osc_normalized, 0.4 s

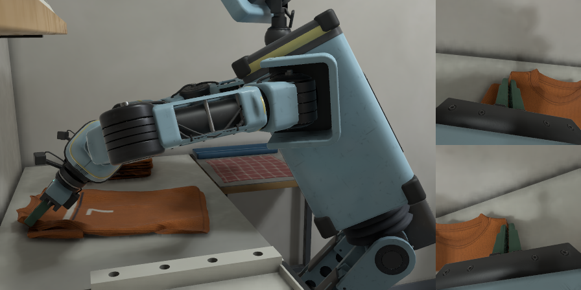R 734 92 830, 66 26 -71, 37 -93 0, 4. L 654 306 835, 67 24 -71, 34 -94 1, 4. Base. Camera -9 1208 1251, 23 -95 -23, -97 -23 -1

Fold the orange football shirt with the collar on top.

[0.013, -0.029, -0.013, 0.011, 0.006, -0.003, 0.57, -0.009, 0.023, -0.014, 0.003, 0.001, -0.004, 0.56, 0.000, 0.000, 0.000]
